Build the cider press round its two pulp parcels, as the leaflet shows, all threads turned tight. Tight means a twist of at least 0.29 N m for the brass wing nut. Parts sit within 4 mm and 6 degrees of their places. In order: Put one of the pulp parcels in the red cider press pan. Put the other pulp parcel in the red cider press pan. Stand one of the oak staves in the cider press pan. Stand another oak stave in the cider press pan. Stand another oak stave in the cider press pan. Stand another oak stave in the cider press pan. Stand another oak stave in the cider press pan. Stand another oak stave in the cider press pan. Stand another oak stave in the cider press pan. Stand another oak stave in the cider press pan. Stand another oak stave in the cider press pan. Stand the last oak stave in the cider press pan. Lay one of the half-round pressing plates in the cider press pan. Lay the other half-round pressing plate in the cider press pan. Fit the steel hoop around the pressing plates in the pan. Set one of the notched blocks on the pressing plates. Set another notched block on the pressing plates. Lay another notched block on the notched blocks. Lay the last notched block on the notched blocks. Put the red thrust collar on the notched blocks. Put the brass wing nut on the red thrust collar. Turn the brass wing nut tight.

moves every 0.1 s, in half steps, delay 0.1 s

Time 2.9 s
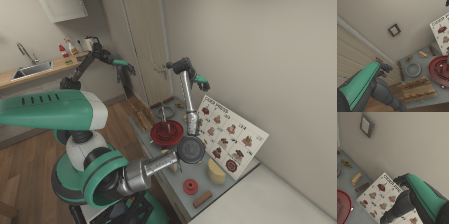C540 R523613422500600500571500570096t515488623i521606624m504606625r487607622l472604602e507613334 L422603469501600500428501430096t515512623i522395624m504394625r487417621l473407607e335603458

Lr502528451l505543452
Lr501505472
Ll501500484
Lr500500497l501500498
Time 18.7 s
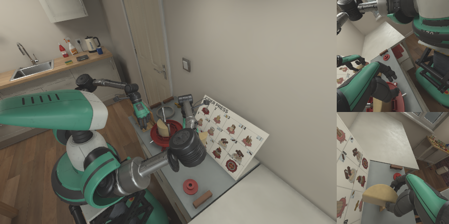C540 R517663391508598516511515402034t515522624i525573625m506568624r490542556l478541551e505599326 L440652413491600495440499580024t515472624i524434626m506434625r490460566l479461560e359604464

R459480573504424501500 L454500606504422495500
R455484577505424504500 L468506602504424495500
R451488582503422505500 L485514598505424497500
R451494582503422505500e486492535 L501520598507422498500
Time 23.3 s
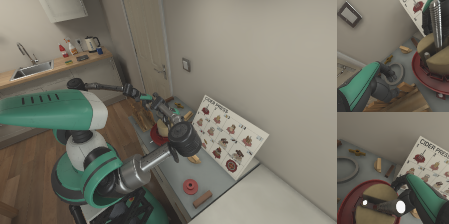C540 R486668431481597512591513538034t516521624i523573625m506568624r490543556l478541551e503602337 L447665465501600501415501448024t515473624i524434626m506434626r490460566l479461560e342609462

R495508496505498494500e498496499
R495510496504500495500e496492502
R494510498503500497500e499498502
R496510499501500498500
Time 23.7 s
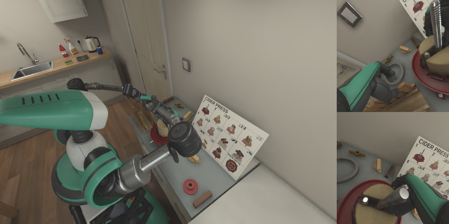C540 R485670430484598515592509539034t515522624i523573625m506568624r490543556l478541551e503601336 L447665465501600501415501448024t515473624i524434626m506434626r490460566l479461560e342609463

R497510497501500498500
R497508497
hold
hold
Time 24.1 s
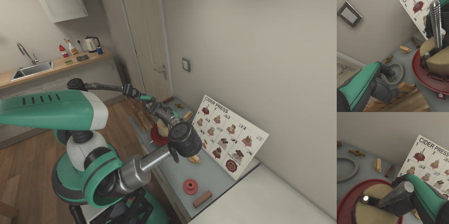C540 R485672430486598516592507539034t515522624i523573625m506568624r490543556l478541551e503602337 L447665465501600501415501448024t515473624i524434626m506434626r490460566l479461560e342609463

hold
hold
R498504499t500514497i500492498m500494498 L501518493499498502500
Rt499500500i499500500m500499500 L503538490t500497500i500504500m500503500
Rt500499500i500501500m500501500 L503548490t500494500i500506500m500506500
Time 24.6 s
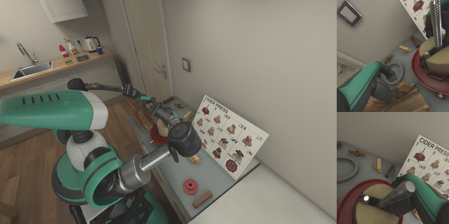C540 R484672430486598516592507539034t515521624i524574625m506568624r490543556l478541551e503602337 L447668464500600500415500447024t515473624i524434626m506434626r490460566l479461560e342609463

Rt500498500i500501500m500502500 L501540496i500506500e507506504
R501504498498500499500t500498500i500502500m500502500 L500524500t500495500i500506500m500506500e504500501
R498500499t500497500i500503500m500503500 L500510500t500496500i500505500m500506500
R498488499 Lt500496500
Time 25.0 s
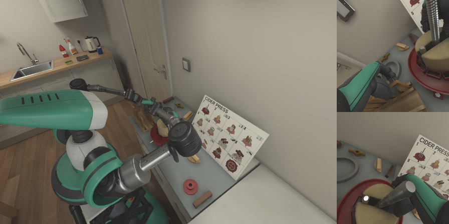C540 R485672430486598516592507539038t516520624i524576625m506570624r490543556l478541551e503602337 L447674463500600500415500447012t515467624i524440626m506440626r490460566l479461560e344610463

R498474499t499496500i499500500 Lt500499499m500501499
R498468499t499496500i500498500 Lt501491497i499505498m500503498r500500499l500500499
R500472500t499499500m500502500r500499502l500499502 Lt501484494i498508497m499507496r500500497l500500497
R500482500m500502501r500497503 Lt502480493i498510496m499509496l501500497
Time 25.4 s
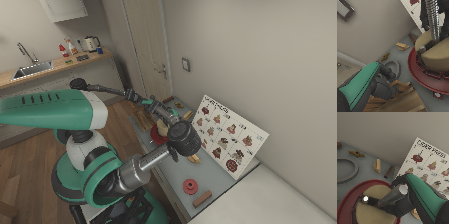C540 R485669430486598515592507539043t515517624i523577625m506572624r490543556l478541551e503601336 L447675463500600500415500447008t515466624i524443626m507442625r490460566l479461560e344610464

Rt500501500r500497503 Lt502480493m499509496r500500497
Rt500501500m500501501r500497504l501498503 Li498511496m499510496r500500497l501499498
Rt500501500m500501500r500500505l501498503 Ll500500498
Rt500501500l501498503 Lr500500497l500500498
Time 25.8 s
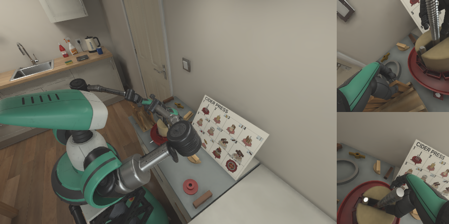C540 R485666430486598515592507539043t515517624i524576625m506574625r490540560l478540554e503600336 L447675463500600500415500447006t515464624i524444626m506443625r490460562l479460557e344610464

R500490494502510501500i500501500m500502500r500501503l500500502 Lt502481493i497510496m500509496r500500497l500500498
R497472485502528501500r500500502l500500502 Lt502482494i497509497m500508496l500499498
R501452464502548501500r500500502 Lt502483494r500499497l500499498
R512442442500564500500l501500502 Lt502484494m500507496l500499498
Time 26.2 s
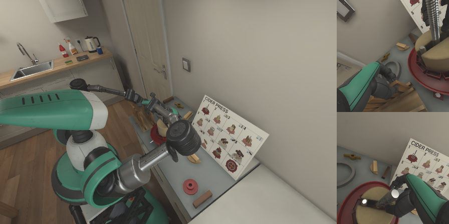C540 R485663428488598518596507528043t515518624i524576625m506576625r490540565l478538558e502599336 L447675463500600500415500447006t515464624i523444626m506444625r490460559l479460553e344610464

R522450434499574502500 L498482499t502485495i499508497l500499498
R525466443495578503500e484474507 L498454499t501486495m500506497r499499499
R526482454490578505500 L506430487499510502500l500499499
R529488457489576504500 L516420466496526505500r499499499
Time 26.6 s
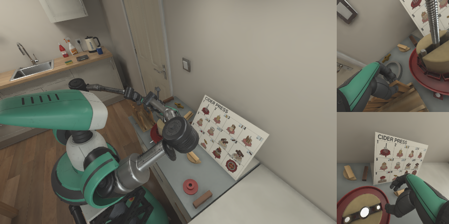C540 R488655418495598521598509485044t515518624i524576625m506576625r490540566l479538559e500593335 L447671463500600500415500447006t515465624i524444626m507443625r490459557l478459551e343609463

R533494452488576505500e480476514 L527414444495542506500r500498499
R540496444488576505500e474462506 L535410428496552507500e536458494
R545498441488578505500e482472500 L540410419495558509500t502484495m499507497e551456493
R546502440489576504500e500496497 L543412413495564509500e562460492
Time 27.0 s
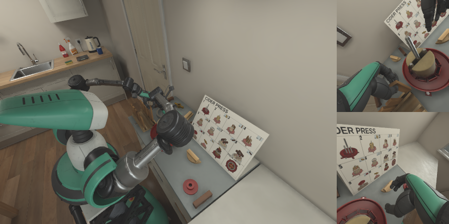C540 R496653407502599514573508432044t515518624i524576625m506576625r490540566l479538559e496589337 L452652452496600499403495474006t515465624i524444626m507443625r490457556l478458551e347604462

R545512444489576507500e511514496 L548420410494568510500e576470494
R540518450489576507500 L551424409494570510500e590472490
R535526456490576505500 L556436406494572510500t502486495e604480486
R532532459490576505500 L561448404494574508500e612488480
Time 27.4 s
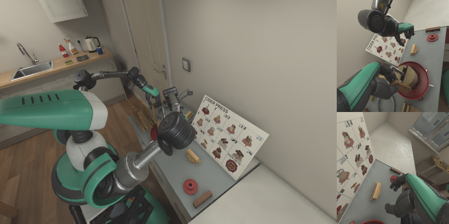C540 R505656396503600505527504404044t515518624i524576625m506576625r490540566l479538559e497590336 L462636435488599500403488521006t515464624i524444626m506443625r490457556l478458551e362596461

R534542460493576505500 L569472404496574505500e621498472
R534554460497576503500 L575500406499572502500e625510465
R531564463499574502500 L578528414500572500500e626530460
R527570465500576500500e529550472 L575550427498572499500e619542457
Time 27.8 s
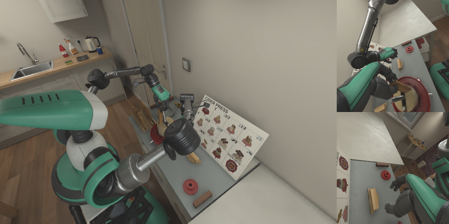C540 R511665388501600501475501403044t515518624i524576625m506576625r490540566l479538559e501596335 L476632417486599505425486565006t515465624i524444626m506443625r490457556l478458551e386595455

R522576471500576500500 L570568446502558504500e608544447
R517578477502574501500 L564580465507536511500e597536438
R514572483502566501500 L547578488513512516500
R510560488502554501500 L525570511516492519500
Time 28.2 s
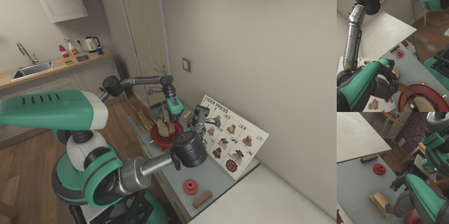C540 R516680383501600500430500428044t515518624i524576625m506576625r490540566l479538559e506606330 L490646407483598512453481586006t515465624i524444626m506443625r490457556l478458551e408603445

R506540492500536500500 L505556525514486515500
R500518497500518500500 L493548523508490506500
L490532515
L492516506
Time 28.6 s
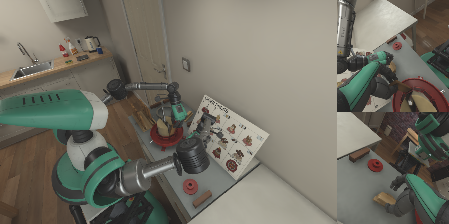C540 R517688381500600500416500446044t515518624i524576625m506576625r490540566l479538559e508611327 L491657411474595518450471581006t515465624i524444626m506443625r490457556l478458551e414607441

L497502500
R501500498
hold
hold
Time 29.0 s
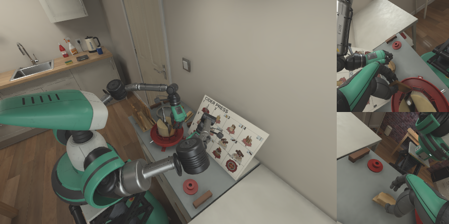C540 R517687381500600500416500445044t515518624i524576625m506576625r490540566l479538559e508611326 L490658412474595518450471581006t515465624i524444626m506443625r490457556l478458551e413608442

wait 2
L500500500
L502504501502500501500
L502508504503498503500
L500510503
L500510500
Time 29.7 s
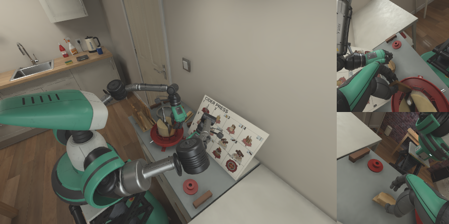C540 R517688381500600500416500445044t515518624i524576625m506576625r490540566l479538559e508611326 L490659412474595519450470581006t515465624i524444626m506443625r490457556l478458551e413608442

L501508498
L505506497
L508504497
L511502496
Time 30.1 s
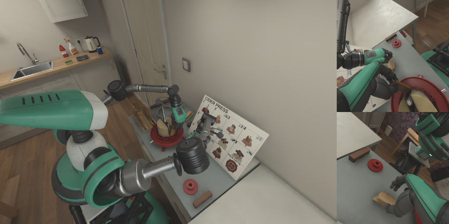C540 R517687381500600500416500445044t515518624i524576625m506576625r490540566l479538559e508611326 L491661412473594519449469580006t515465624i524444626m506443625r490457556l478458551e414609441

L506500500498500499500
L499498502497502495500
L492496506494502492500
L489496509492500491500e472496526
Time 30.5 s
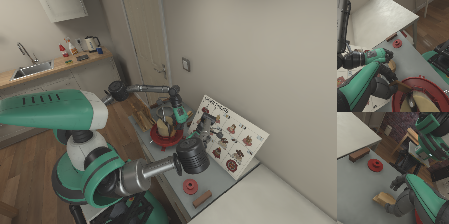C540 R517688381500600500416500445044t515518624i524576625m506576625r490540566l479538559e508611326 L492661412473595519449470581006t515465624i524444626m506443625r490457556l478458551e415610441

L488498511492500491500
L488498511492500491500
L488498508492502491500
L488498508492502491500
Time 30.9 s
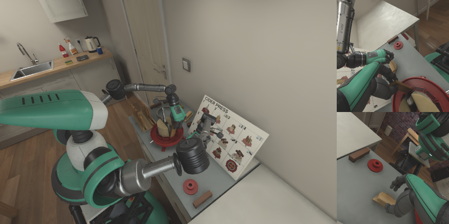C540 R517687381500600500416500445044t515518624i524576625m506576625r490540566l479538559e508611326 L490661414481597513448478582006t515465624i524444626m506443625r490457556l478458551e410610446

L488500508492502491500
L489500509494500492500
L488500508494500492500
L488502508494500492500
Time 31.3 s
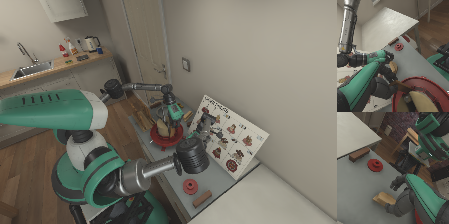C540 R517688381500600500416500445044t515518624i524576625m506576625r490540566l479538559e508611326 L488661415487599509447486584006t515465624i524444626m506443625r490457556l478458551e405611451

L488502508494500492500
L488502508494500492500
L489502507495500493500
L490506505495500493500
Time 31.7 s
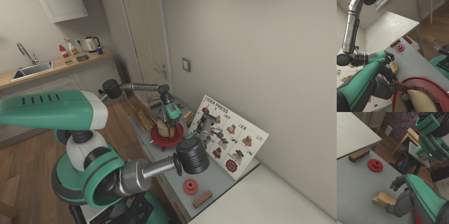C540 R517688381500600500416500445044t515518624i524576625m506576625r490540566l479538559e508611326 L486661416493600505447492584006t515465624i524444626m506443625r490457556l478458551e400613455

L490508502497500495500t501486495m500506497
L490508502498500493500
L492508501
L496508502
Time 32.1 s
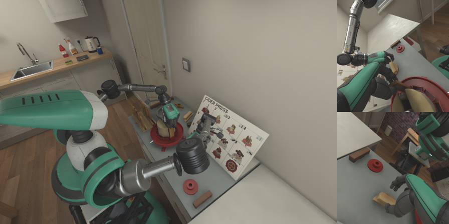C540 R517688381500600500416500445044t515518624i524576625m506576625r490540566l479538559e508611326 L484663417497600502446496584006t515465624i524444626m506443625r490457556l478458551e396615457

L499512502
L500512500
L498508499
Lt501485494i498509496
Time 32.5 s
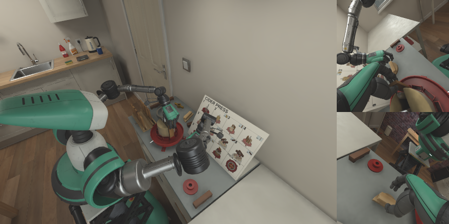C540 R517688381500600500416500445044t515518624i524576625m506576625r490540566l479538559e508611326 L484665417498600502446497584006t515465624i524444626m506443625r490457556l478458551e395616458

hold
L500500500
Lt501481493i498511496m499508496e501494498
Lt502480493
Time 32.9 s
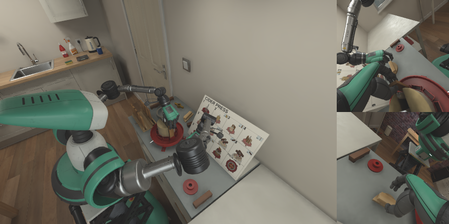C540 R517688381500600500416500445044t515518624i524576625m506576625r490540566l479538559e508611326 L484665417498600502446497584006t515465624i524444625m506443625r490457556l478458551e395617458

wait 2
Lt501488496i498507497m500505498
L500502500t500498500i500501500m500501500
Lt500501500i500499500m500499500
Lt500501500i500498500m500498500
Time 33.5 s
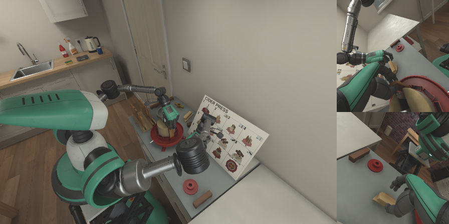C540 R517688381500600500416500445044t515518624i524576625m506576625r490540566l479538559e508611326 L484665417498600502446497584007t515465624i524444626m506443625r490457556l478458551e395616458

Lt500502499m500498499
L497494500t500499500i500501500m500501500
L493472499500496500500t500503500i500497500m500497500
L481446497500488500500t500506500i500492500m500493500r500502504l501502502
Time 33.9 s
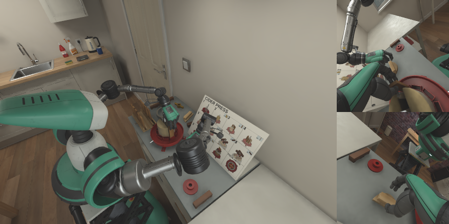C540 R517688381500600500416500445044t515518624i524576625m506576625r490540566l479538559e508611326 L484666417498600502447497584011t515467624i524442626m506441625r490457556l478458551e395616458

L446434496500466500500l500501503e431448520
L408440497500442500500t500503500r500502507l501502506
L386462508501426498500r500500504l500501503
L382484521500422497500r500500502
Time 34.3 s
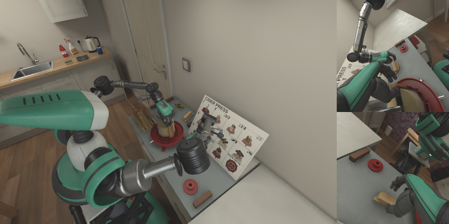C540 R517688381500600500416500445044t515518624i524576625m506576625r490540566l479538559e509611326 L477656417497600502434497575022t515472624i524435626m506435625r490459559l478459553e382607461

L385514539498422499500r500500502l500500502e351482505
Re503506497 L391534554498424499500e358506497
L404546573498426499500r500500502e370528492
L413548589500426500500r500500502l500500502
